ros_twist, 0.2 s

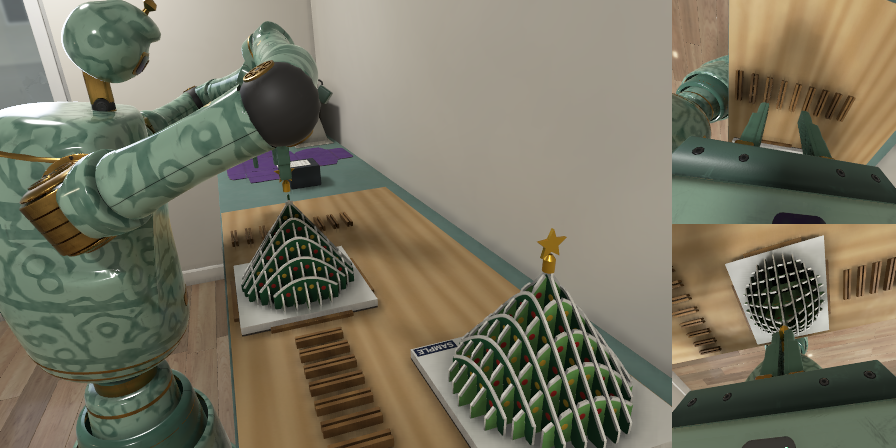R 386 -68 256, 0 0 -100, 0 -100 0, 4. L 380 280 197, 0 0 -100, 100 0 0, 40. Base. Camera 293 -872 472, 20 90 -38, 97 -25 -8

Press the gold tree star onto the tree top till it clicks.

right_twist: {linear: {x: 0.008, y: -0.003, z: -0.016}, angular: {x: 0.00, y: 0.00, z: 0.00}}
right_gripper: {position: 0.000}
left_twist: {linear: {x: 0.000, y: 0.000, z: 0.000}, angular: {x: 0.00, y: 0.00, z: 0.00}}
left_gripper: {position: 0.040}
cmd_vel: {linear: {x: 0.000, y: 0.000}, angular: {z: 0.00}}
